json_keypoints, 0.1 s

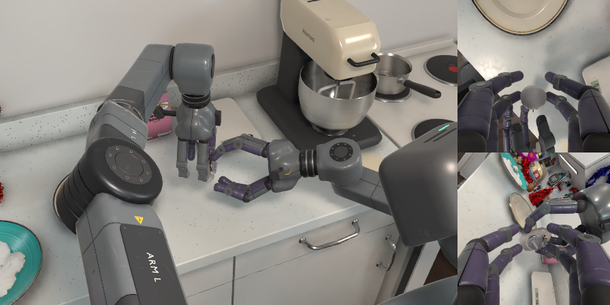R 713 -60 131, 52 82 -24, 49 -5 87, 50, tips 22 -35 177, 22 34 177, -22 33 177, -22 -33 177. L 762 -20 118, 0 0 -100, 85 -53 0, 38, tips 22 29 175, 22 -29 176, -22 -32 176, -22 32 176. Camera -63 278 920, 69 -31 -66, -40 -92 2
{"right": {"points": [650.3, -158.2, 159.9, 696.2, -58.3, 100.5, 730.2, -62.0, 161.4], "thumb": [22.1, -35.2, 177.5], "index": [22.1, 33.8, 177.3], "middle": [-22.1, 32.5, 177.4], "ring": [-22.1, -32.9, 177.4]}, "left": {"points": [761.6, -20.2, 237.9, 786.3, -35.8, 117.9, 736.8, -4.7, 117.9], "thumb": [22.1, 29.1, 175.4], "index": [22.1, -28.5, 176.0], "middle": [-22.1, -32.1, 176.4], "ring": [-22.1, 31.9, 176.3]}}

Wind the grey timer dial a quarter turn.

{"right": {"points": [644.5, -166.6, 162.4, 682.6, -65.6, 89.3, 732.0, -71.3, 178.2], "thumb": [22.1, -50.5, 176.2], "index": [22.1, 51.0, 175.8], "middle": [-22.1, 49.0, 176.1], "ring": [-22.1, -49.7, 176.3]}, "left": {"points": [761.7, -19.8, 237.8, 786.6, -35.6, 117.8, 736.7, -4.2, 117.8], "thumb": [22.1, 29.3, 175.5], "index": [22.1, -29.0, 175.5], "middle": [-22.1, 5.5, 161.9], "ring": [-22.1, -8.1, 159.8]}}
